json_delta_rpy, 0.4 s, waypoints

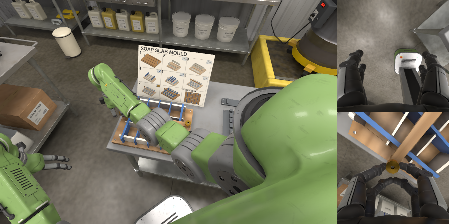R 628 -79 91, 0 0 -100, -99 12 0, 23, tips 18 -19 146, 18 20 147, -18 6 142, -18 -6 142. L 477 268 128, 0 0 -100, 0 -100 0, 126, tips 18 74 147, 18 -74 147, -18 -74 147, -18 74 147. Base. Head -33 55. Camera 94 -39 773, 48 -31 -82, -55 -84 0

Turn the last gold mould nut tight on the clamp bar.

{"right": {"position": {"x": 13.0, "y": -8.1, "z": 0.2}, "rotation": {"roll": 0.0, "pitch": -0.1, "yaw": -50.5}, "grip": 0.06, "thumb": {"thumb_x": -0.1, "thumb_y": 6.5, "thumb_z": -1.8}, "index": {"index_x": 0.0, "index_y": -12.2, "index_z": -3.9}, "middle": {"middle_x": 0.0, "middle_y": 4.0, "middle_z": 1.2}, "ring": {"ring_x": 0.0, "ring_y": -3.9, "ring_z": 1.2}}, "left": {"position": {"x": 0.0, "y": 0.2, "z": -0.1}}, "base": {"forward": -0.1, "left": -0.1, "turn_left": 0.0}}
